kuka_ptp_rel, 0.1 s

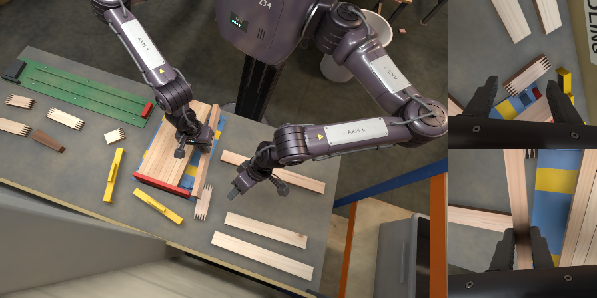R joints 93 14 -107 91 -58 13 -35, 442 60 137, -11 29 -95, 39 -87 -31, 18. L joints 89 65 -97 115 -63 -15 32, 504 239 173, 37 -12 -92, 90 -23 38, 59. Torso joints 798. Base. Camera 699 261 933, -35 -17 -92, -57 82 6

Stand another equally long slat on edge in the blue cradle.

R: PTP_REL {A1 0.52, A2 -0.98, A3 -0.45, A4 0.59, A5 -2.08, A6 -1.23, A7 2.66}
R: GRIP(0.3)
L: PTP_REL {A1 -0.53, A2 -3.69, A3 -0.48, A4 -7.48, A5 -1.69, A6 1.54, A7 1.95}
